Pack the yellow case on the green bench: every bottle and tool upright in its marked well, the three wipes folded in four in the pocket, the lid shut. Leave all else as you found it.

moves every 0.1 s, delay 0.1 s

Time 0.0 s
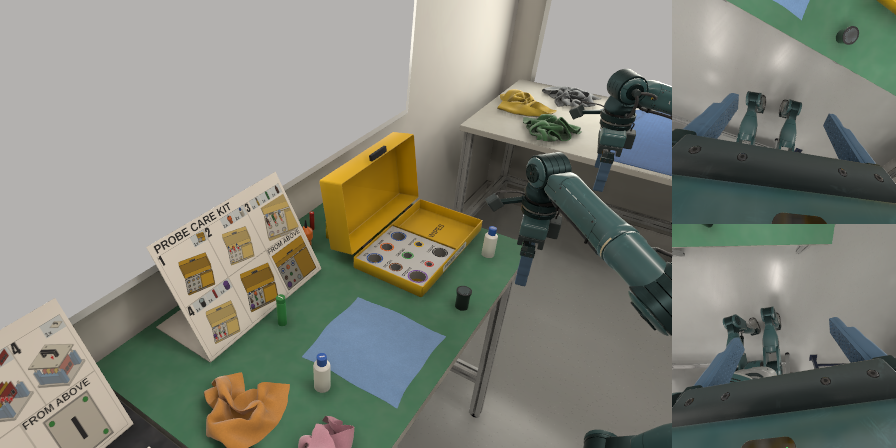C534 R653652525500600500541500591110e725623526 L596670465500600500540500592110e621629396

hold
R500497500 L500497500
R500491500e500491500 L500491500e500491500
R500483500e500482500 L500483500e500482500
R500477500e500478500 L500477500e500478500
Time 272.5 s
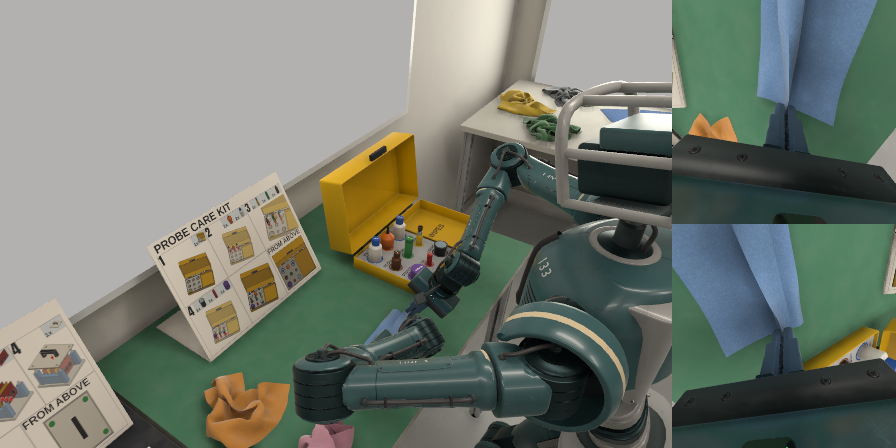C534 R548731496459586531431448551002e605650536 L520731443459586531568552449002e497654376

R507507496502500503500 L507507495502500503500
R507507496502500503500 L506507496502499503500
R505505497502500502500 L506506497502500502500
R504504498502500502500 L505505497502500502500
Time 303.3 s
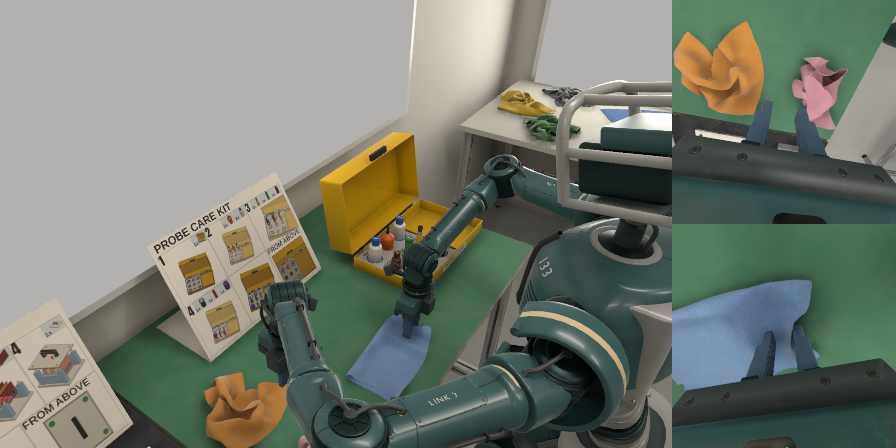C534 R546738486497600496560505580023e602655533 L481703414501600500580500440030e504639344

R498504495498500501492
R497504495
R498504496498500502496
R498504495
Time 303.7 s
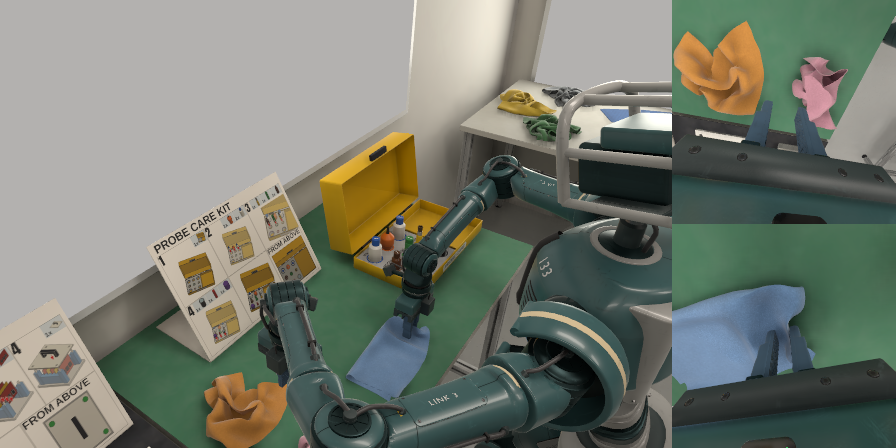C534 R546738485496600495560507580012e601655533 L481703414501600500580500440030e504639344

R498504496498500501494
R497504495496499502494
R498504496496500503500
R498504496496500503500
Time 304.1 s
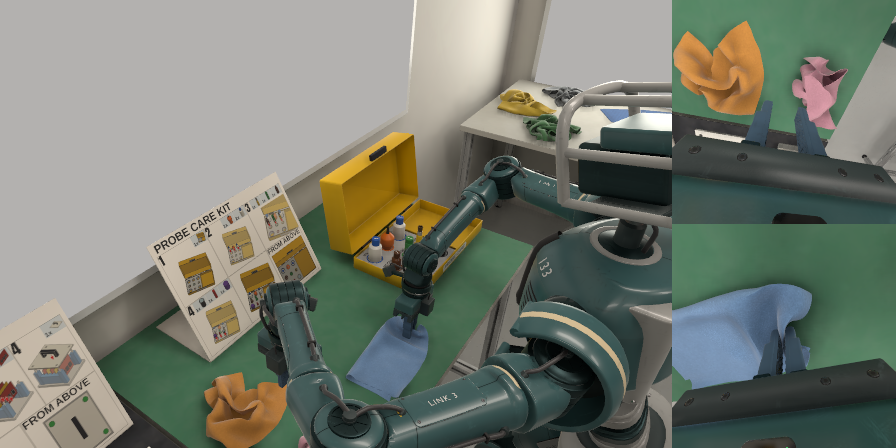C534 R545738484493599491559511580005e603656534 L481703414501600500580500440030e504639344

R498504495496500502500
hold
hold
hold
R498503495
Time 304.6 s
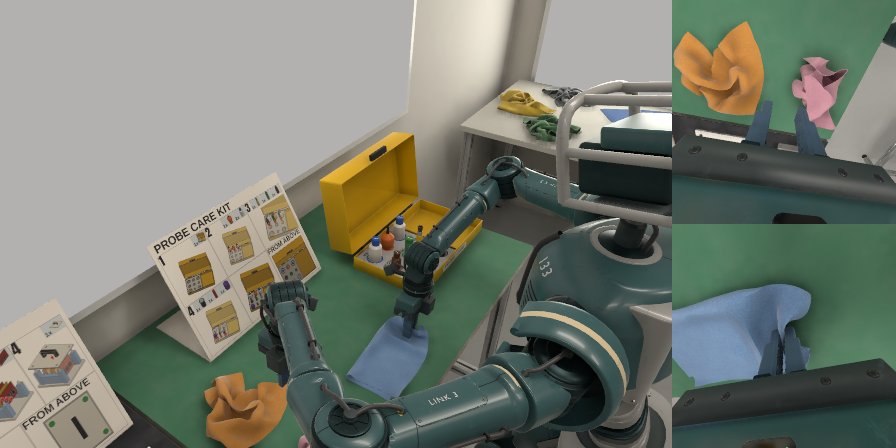C534 R545738485493599489559513579005e604656534 L481703414501600500580500440030e504639344

R498502496499500501500
R499499498501500500495
R500495498502500499500
R501490501503500498500
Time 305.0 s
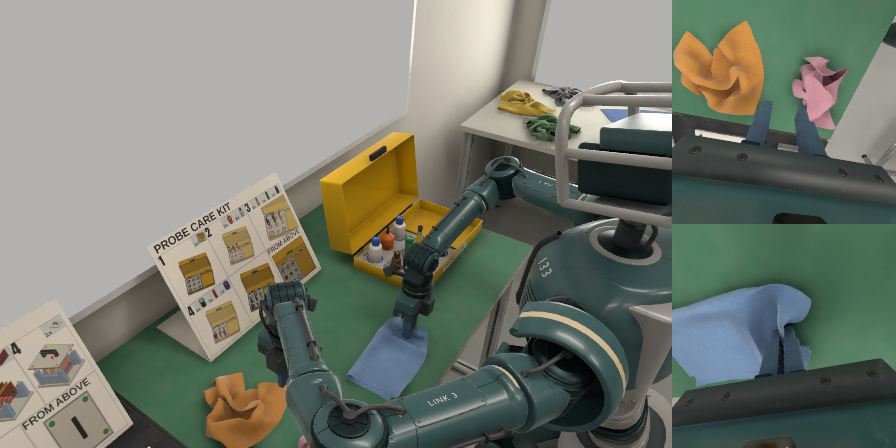C534 R545737483493599491559511580003e602656533 L481703414501600500580499440030e504639343

R501487501504500497500
R500485500504500497500
R499485498503500498500
R499486498503500498500
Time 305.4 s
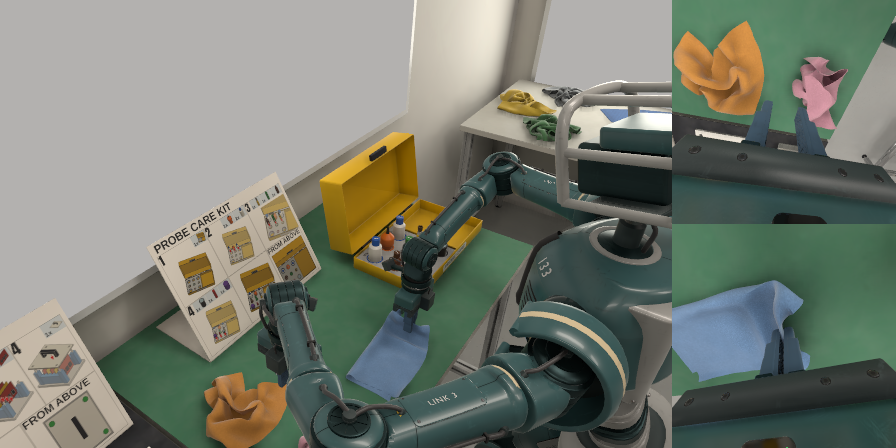C534 R545731483497600496560505580003e600652532 L481703414501600500580499440030e504639344

R500487498503500498500
R500489498502500498500e495491497
R499491498502500499500e495491497
R499495499
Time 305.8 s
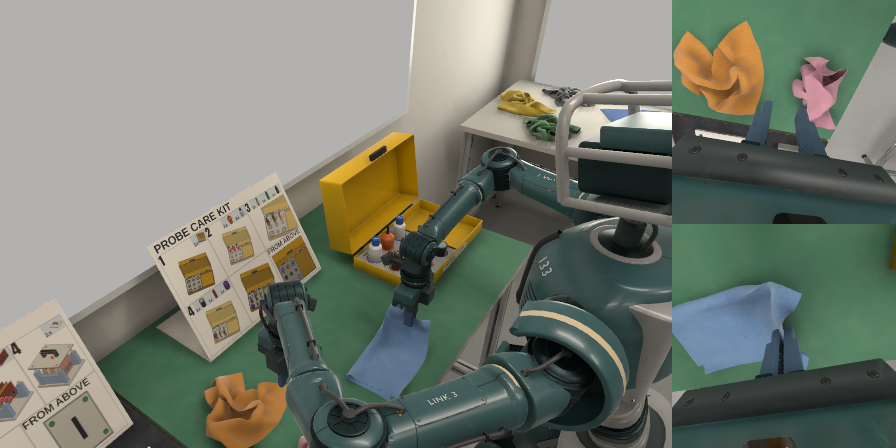C534 R545726482499600499560501580003e598648531 L481703414501600500580499440030e504639344

R500497500
R500498500500500499500
hold
R500501500500500500500
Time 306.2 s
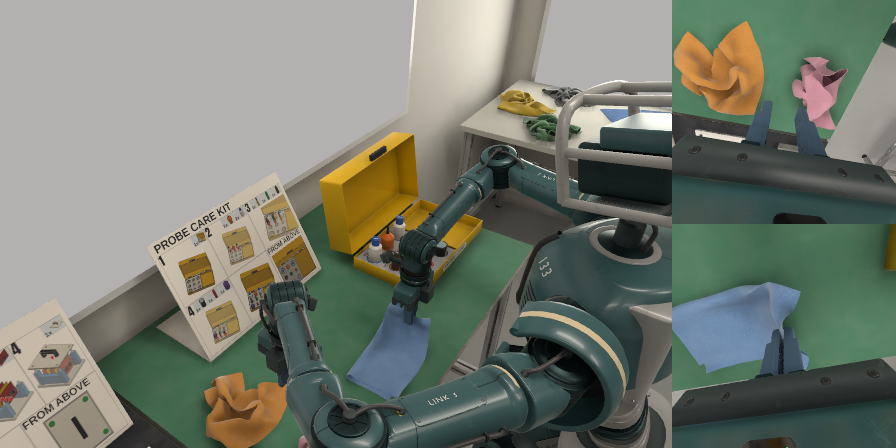C534 R545725482500600500560500580003e597647531 L481703414501600500580500440030e504639344

hold
R500500500
hold
R501500500 B501501500
R503500501 B502502500
R504500503 B502504500
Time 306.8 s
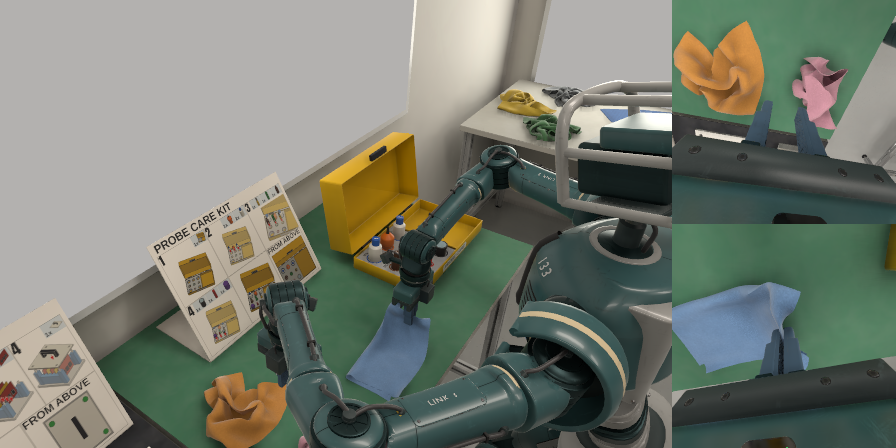C534 R545725482500600500560500580003e597647531 L481703414501600500580500440030e503639343

R506500504 B503506500
R508500504 B504508500
R508500504 B504509500
R509501505 B505510500
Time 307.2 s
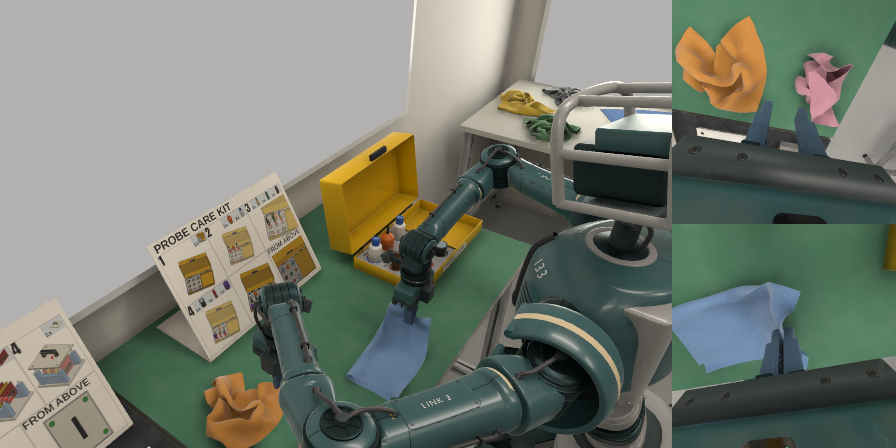C534 R545725482500600500560500580003e597647531 L478703413501600500580499440030e500639342

R511500506 B505511500
R513500506 B506513500
R513500506 B507514500
R513500507 B507514500
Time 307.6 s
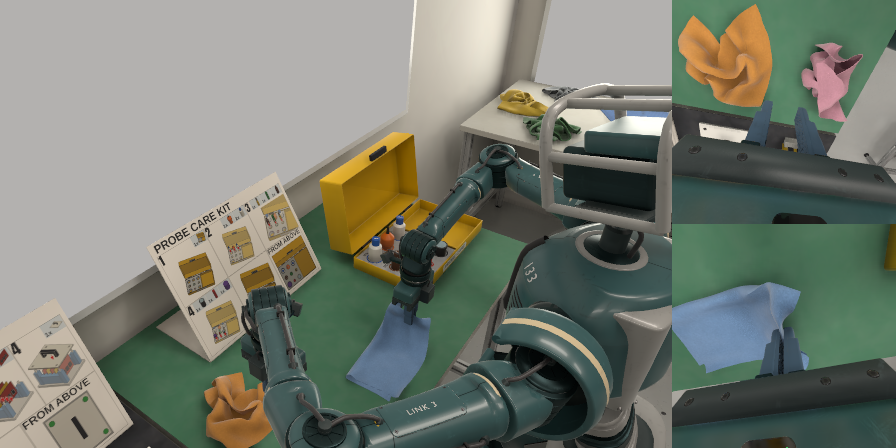C534 R545725482500600500560500580003e597647531 L473703410501600500580500440030e495639339

R513501507 B507514500
R514500507 B507514500
R514500507 B507514500
R514500507e513496506 B506513500
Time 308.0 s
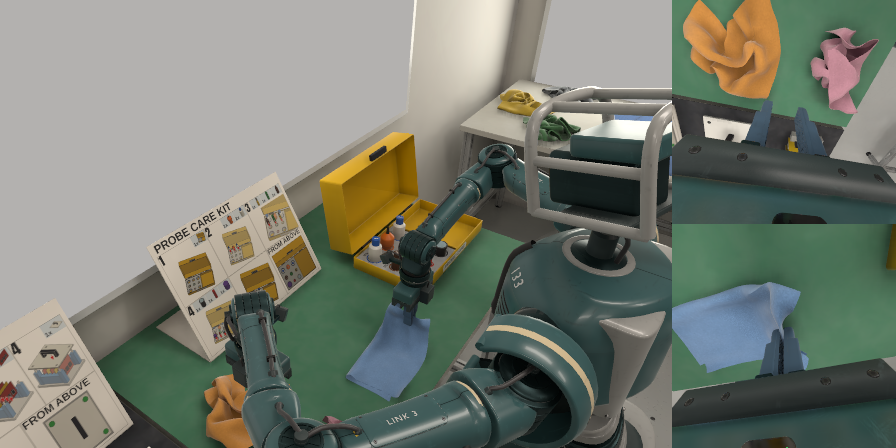C534 R544725482500600500559500580003e596647531 L467703407501600500580499440030e488639336

R513500507e512496505 B506513500
R512500507e512498505 B506513500
R511500506 B506512500
R510500505 B505510500
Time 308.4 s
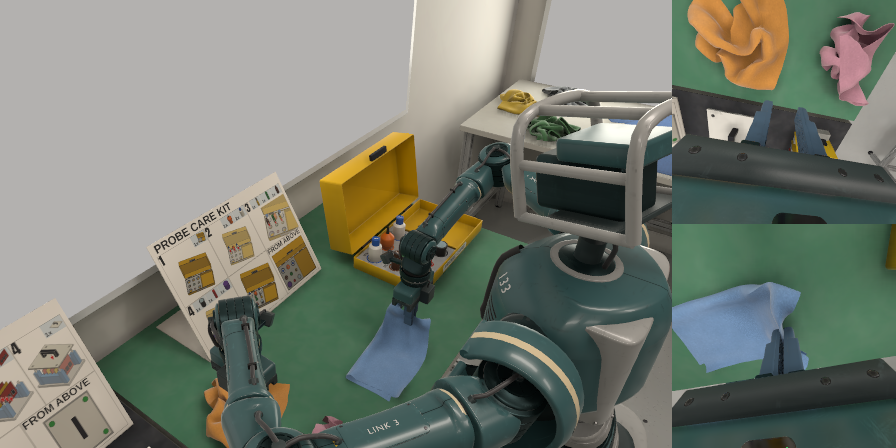C534 R544725482500600500559500580003e597646530 L461703404501600500580499440030e483639333

R509500504 B505509500
R508500504 B504508500
R506500503 B503507500
R505500502 B502505500
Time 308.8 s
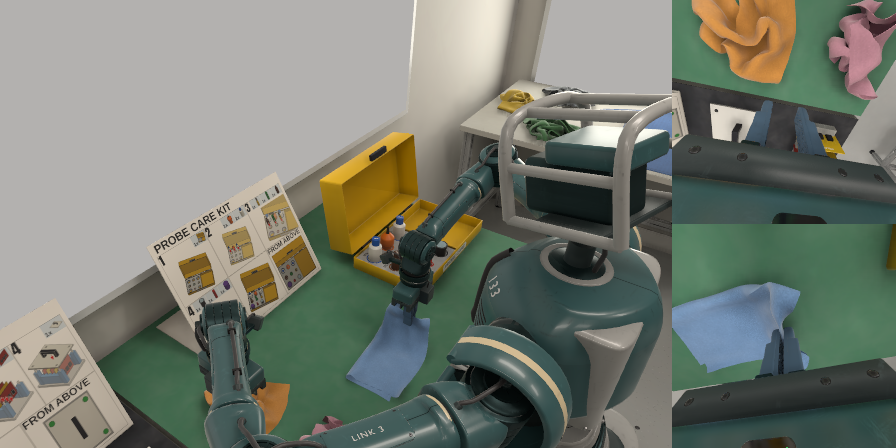C534 R544725482500600500559500580003e597646530 L457703402501600500580499440030e479639331

R503500502 B501503500
hold
hold
R500499499
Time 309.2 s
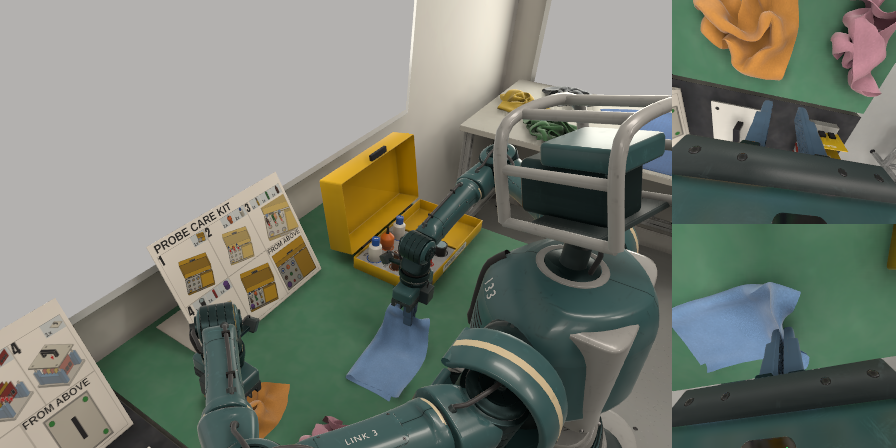C534 R544725482500600500559500580003e597646529 L456703401501600500580499440030e479639330

R499497498501500499500
R499494496502500499500
R498491495503500498500
R497489492504500497500
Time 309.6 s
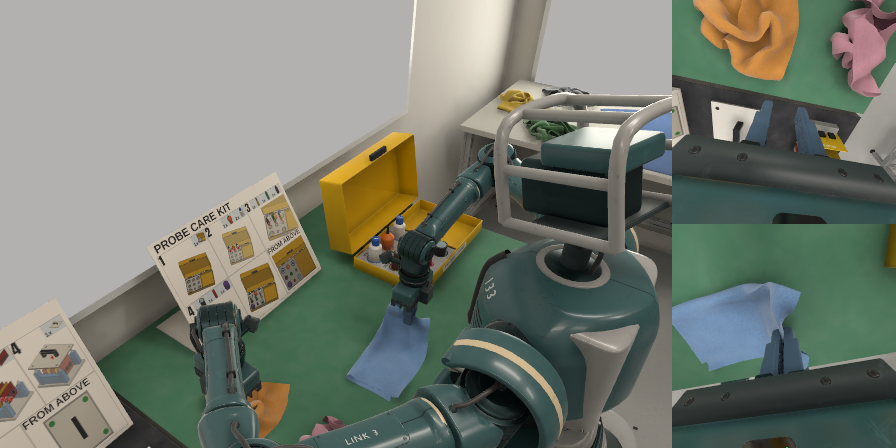C534 R544722480502600503559497580003e594644529 L456703401501600500580499440030e479639330

R495488489505501497500
R494490487506501496500
R493492487507500495500
R492495486507500494500
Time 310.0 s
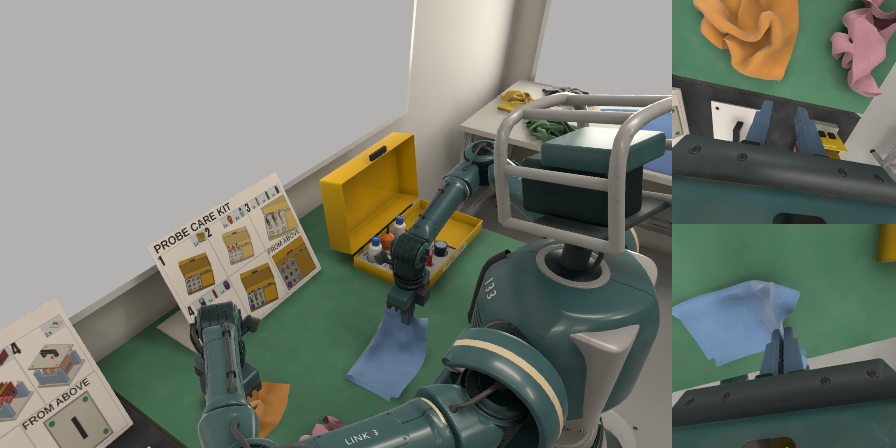C534 R541718475508599511559486579003e583641524 L456703401501600500580499440030e479639330

R491498485508500494500
R491502486508500495500
R492506486508500495500
R493508487508500494500
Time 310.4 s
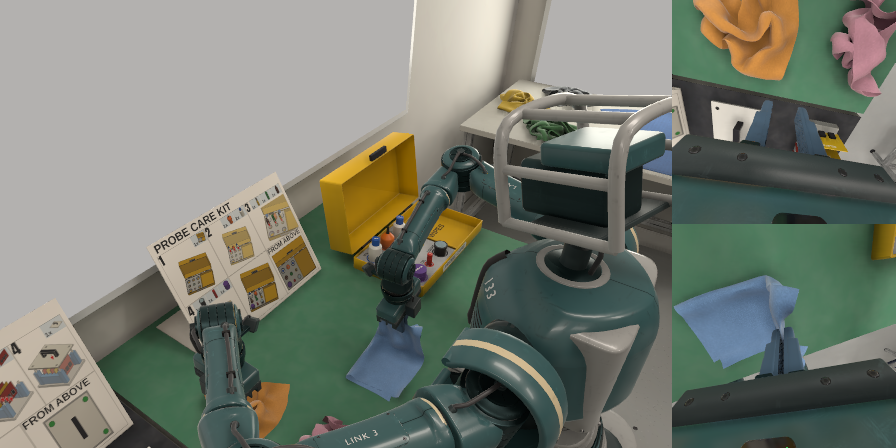C534 R537719468517596523558472577003e568642514 L456703401501600500580499440030e479639330

R493508487508500494500e472502474
R493509487508500495500
R493510488508500495500
R493511488508500495500
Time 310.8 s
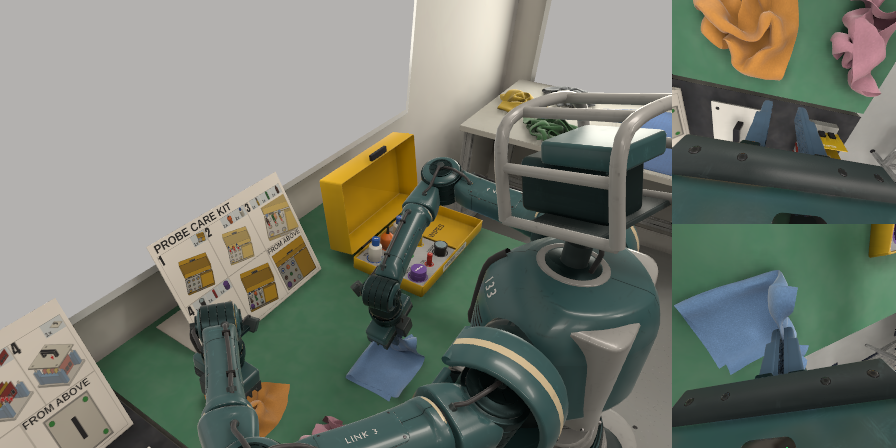C534 R534723462525591534554458572003e557644503 L456703401501600500580499440030e479638331

R493511488508500495500
R493511488507500495500
R493512489507500495500
R493512489507500495500
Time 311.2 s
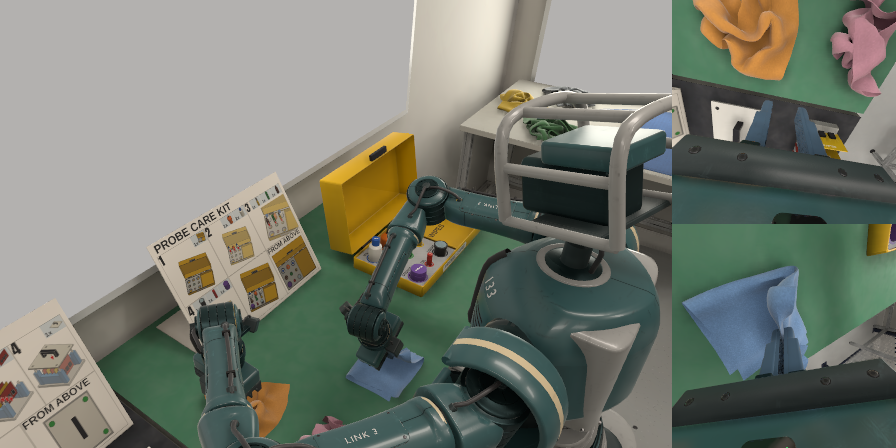C534 R531728457533584544550445567003e549649491 L456703401501600500580499440030e479638331

R493512490506500496500
R494510492505500497500
R496508493504500497500
R497505495503500498500
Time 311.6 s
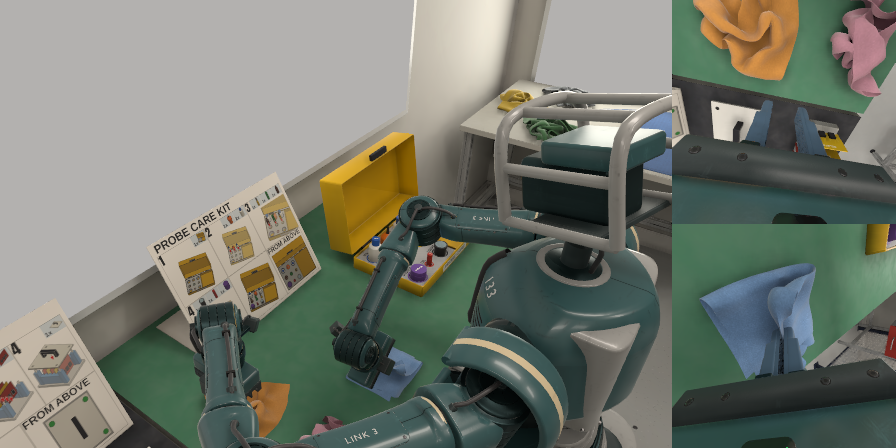C534 R529732453538578550547437562003e545655481 L456703401501600500580499440030e479638331

R498503497
hold
hold
hold
hold
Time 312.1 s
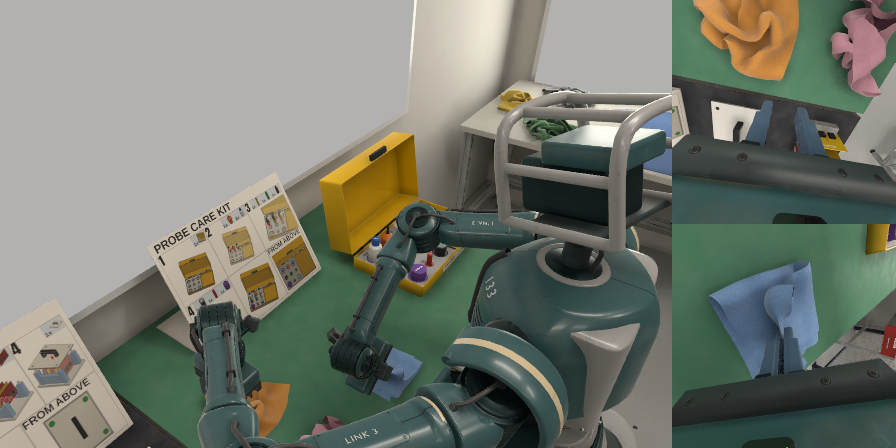C534 R528733452538577551546436561003e544655480 L456703401501600500580499440030e479638330

R500500499498500501510
R499501499496499503505
R499501499494499505508
R499501498491500506500
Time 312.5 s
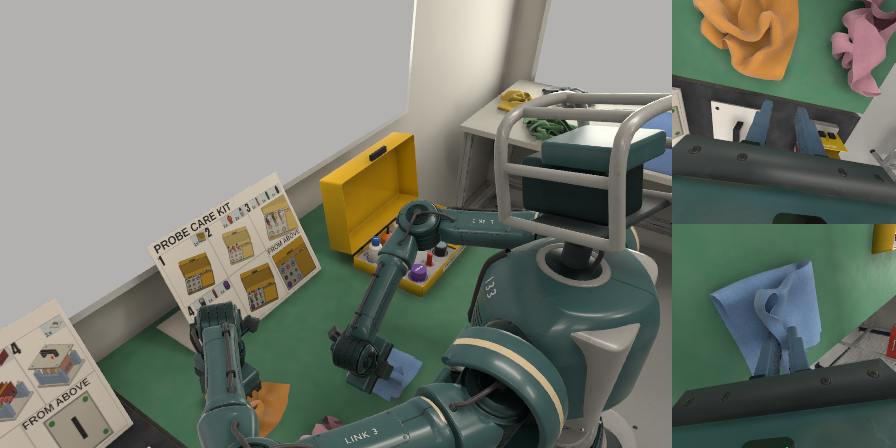C534 R528733452534581547548442565008e546655483 L456703401501600500580499440030e479638330

R499501498490500507514
R498501497489500508500
R498501496488500508508e509494520
R498501496488499508500
